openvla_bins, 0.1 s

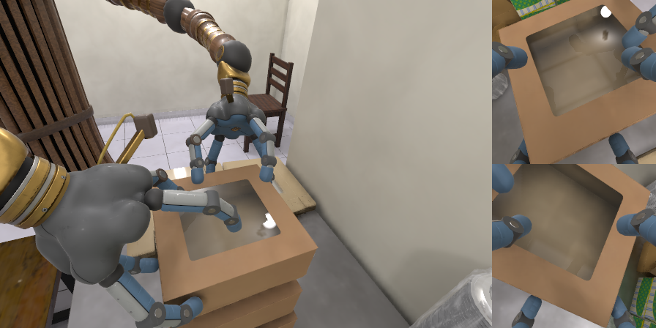R -85 117 347, 54 48 70, 20 73 -65, 135, tips 0 -77 179, 77 0 179, 0 78 179, -78 0 179. L -21 32 479, 3 96 -27, -76 -15 -63, 147, tips 0 83 178, 83 0 179, 0 -83 179, -83 0 179. Camera 661, 6 -81 -59

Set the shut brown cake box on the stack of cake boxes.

127 134 130 128 128 128 157 128 128 128 128 128 128 128 128 127 128 128 128 128 134 131 128 128 128 173 128 128 128 128 128 128 128 128 128 128 128 128
